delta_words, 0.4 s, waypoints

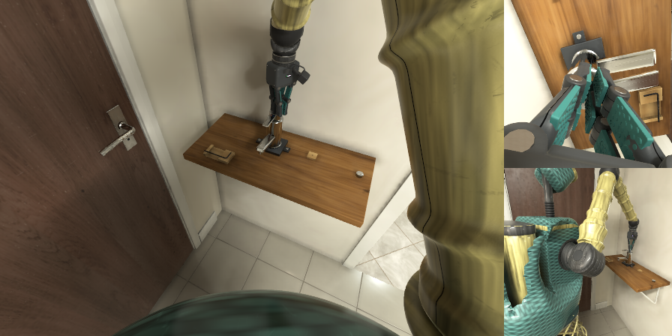R 87 412 651, 0 100 0, -85 0 -53, 6. Base. Head -4 47. Camera 586, 0 73 68, 100 0 0

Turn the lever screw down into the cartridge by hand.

R down 1 cw 1 open 10 B500500500 E500500
